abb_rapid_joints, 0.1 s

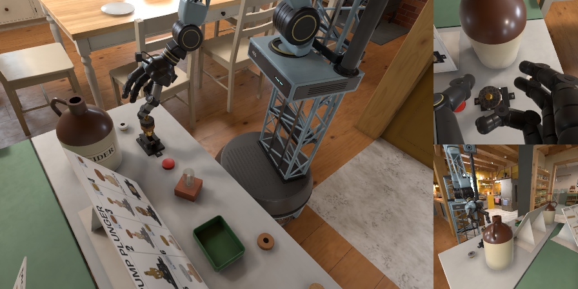R joints 5 26 12 138 5 -26 81, 671 70 187, 67 10 -73, 13 -99 -1, 66, tips 0 -65 176, 30 30 178, 0 25 178, -30 -25 119. Torso joints 486. Camera 710 849 767, -29 -63 -72, -94 34 7
MoveAbsJ [5.2,25.8,12.1,137.9,4.8,-26.0,81.1], vmax, fine, tool0;
g_MoveTo 66.3;
Set_thumb [0.0,-64.9,175.9];
Set_index [30.3,30.3,177.8];
Set_middle [0.0,24.7,178.1];
Set_ring [-30.3,-25.4,119.3];
Set_torso [486.3];

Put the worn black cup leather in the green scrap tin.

MoveAbsJ [5.2,24.9,13.1,140.7,4.4,-27.3,81.3], vmax, fine, tool0;
g_MoveTo 65.6;
Set_thumb [0.0,-64.5,175.9];
Set_index [30.3,29.9,177.9];
Set_middle [0.0,25.1,178.7];
Set_ring [-30.3,-25.3,119.3];
